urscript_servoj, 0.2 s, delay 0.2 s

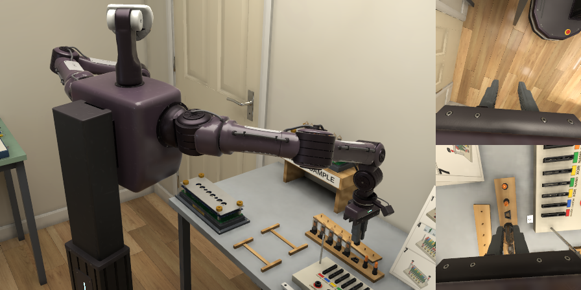R joints 97 73 -120 71 -69 9 15, 444 -559 903, 0 0 -100, -96 27 0, 17. L joints 119 71 -132 105 -74 5 -148, 427 391 963, 0 0 -100, -100 -1 0, 36. Torso joints 781. Base. Camera -716 -944 1741, 70 57 -42, 63 -77 1
servoj([1.7016, 1.2751, -2.0948, 1.2436, -1.1983, 0.1618, 0.2669]) # right
rq_move(216) # right
servoj([2.0838, 1.2462, -2.3067, 1.8370, -1.2951, 0.0854, -2.5847]) # left
rq_move(173) # left
set_torso([0.781])
set_base([0.000, 0.000, 0.0000])

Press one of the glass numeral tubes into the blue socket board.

servoj([1.7630, 1.3178, -2.0003, 1.5335, -1.3294, 0.0576, 0.4898]) # right
rq_move(237) # right
servoj([2.0829, 1.2442, -2.3064, 1.8349, -1.2943, 0.0866, -2.5850]) # left
set_base([0.000, 0.000, 0.0001])
